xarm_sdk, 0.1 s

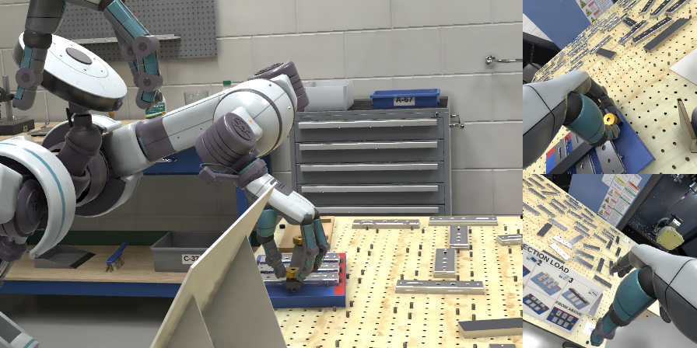R 561 -809 444, 0 0 -100, 100 0 0, 119, tips 21 -14 152, 30 130 154, 6 130 155. L 658 -239 69, 0 2 -100, -99 10 1, 20, tips 23 -39 152, 34 -79 154, 8 -80 154. Camera 944 -1650 521, -22 96 -19, 97 22 -6
right.set_servo_cartesian([560.5, -809.2, 444.3, 179.9, -0.1, 90.0])
right.set_gripper_position(850)
right.move_thumb(21.3, -13.6, 151.9)
right.move_index(29.9, 129.6, 153.6)
right.move_middle(5.8, 130.3, 154.5)
left.set_servo_cartesian([657.5, -239.0, 69.0, 179.7, 1.4, -95.8])
left.set_gripper_position(141)
left.move_thumb(23.0, -39.0, 152.4)
left.move_index(33.7, -78.7, 153.7)
left.move_middle(8.4, -79.5, 153.9)

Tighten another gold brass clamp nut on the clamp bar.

right.set_servo_cartesian([560.8, -809.7, 443.7, 180.0, 0.0, 89.9])
right.move_thumb(21.2, -13.5, 151.9)
right.move_index(30.0, 129.5, 153.6)
right.move_middle(5.7, 130.2, 154.5)
left.set_servo_cartesian([657.9, -238.9, 69.5, 179.6, 0.3, -120.8])
left.set_gripper_position(36)
left.move_thumb(23.5, -58.6, 145.6)
left.move_index(32.3, -69.2, 151.0)
left.move_middle(7.8, -68.4, 150.1)
